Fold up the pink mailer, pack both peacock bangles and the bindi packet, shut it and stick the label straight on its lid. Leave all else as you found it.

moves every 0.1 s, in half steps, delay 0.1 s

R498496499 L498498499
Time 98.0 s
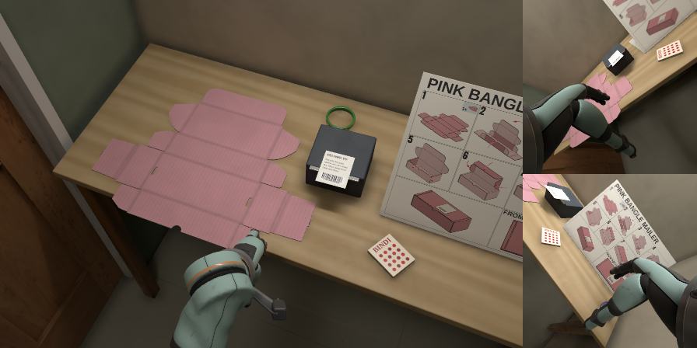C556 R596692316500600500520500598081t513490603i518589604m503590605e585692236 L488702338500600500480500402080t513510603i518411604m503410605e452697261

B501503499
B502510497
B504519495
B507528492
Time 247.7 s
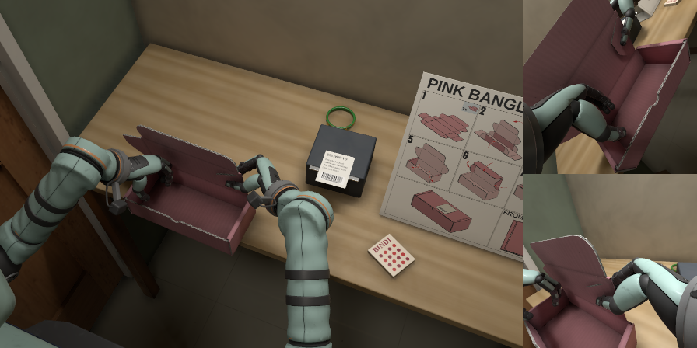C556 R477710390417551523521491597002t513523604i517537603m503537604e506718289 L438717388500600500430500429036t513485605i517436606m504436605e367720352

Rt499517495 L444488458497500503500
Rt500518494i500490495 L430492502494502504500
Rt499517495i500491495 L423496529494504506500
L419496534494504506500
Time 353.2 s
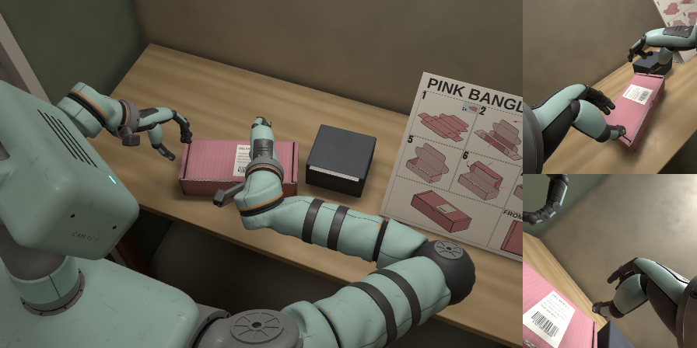C556 R493702404503576564504435576032t513509604i513570605m505537562e555677326 L450700400532593480446501416038t513486604i518435605m503436605e365706387

R572476436e548444408 L491488489
R544486462
R515494488
R501498498 L498500499
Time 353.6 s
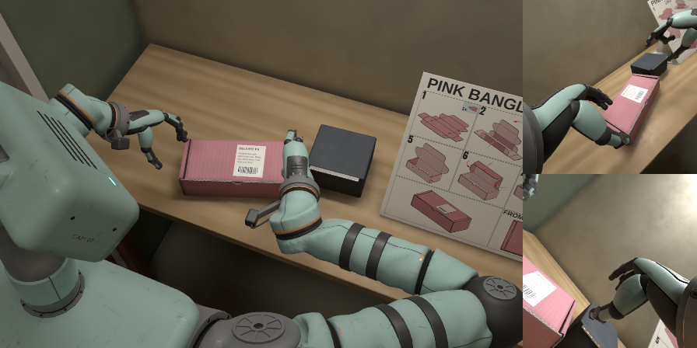C556 R506698394503576564504435576041t513503604i513576605m505537562e565667308 L449697397532593480446500416059t513497604i518425605m503425605e363703389

hold
hold
hold
L499496496
hold
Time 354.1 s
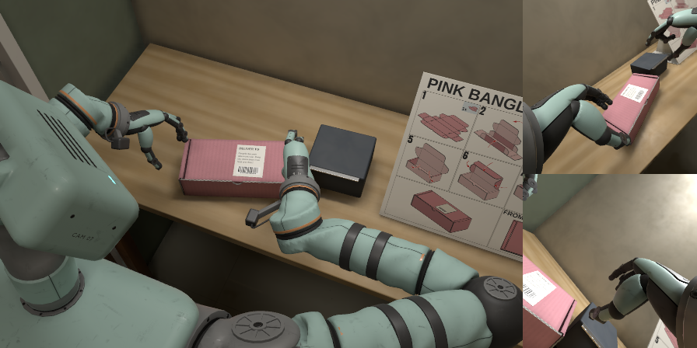C556 R506698394504577564504436576041t513503604i513576605m505537562e565667308 L448698397532593479446500416060t513497604i518425605m503424605e363703389

hold
hold
hold
hold
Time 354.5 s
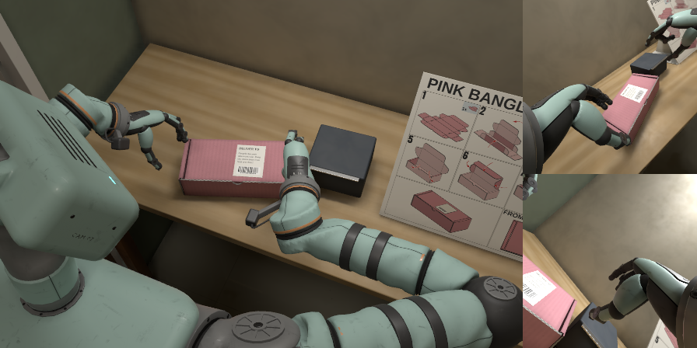C556 R506698394504577564504436576041t513503604i513576605m505537562e565667308 L448698397531593479446500416060t513497604i518425605m503424605e363703389

hold
hold
hold
hold
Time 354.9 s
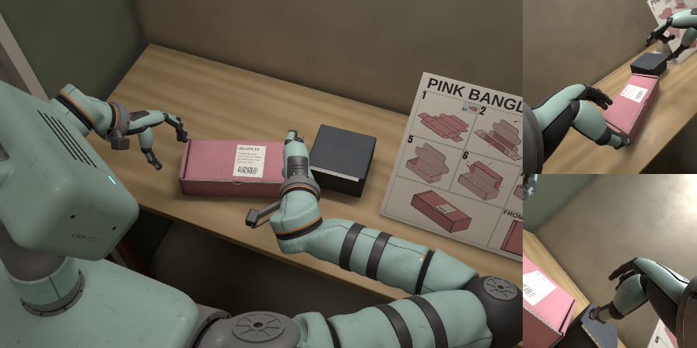C556 R506698394504577564504436576041t513503604i513576605m505537562e565667308 L448698397531593479446500416060t513497604i518425605m503424605e363703389

done
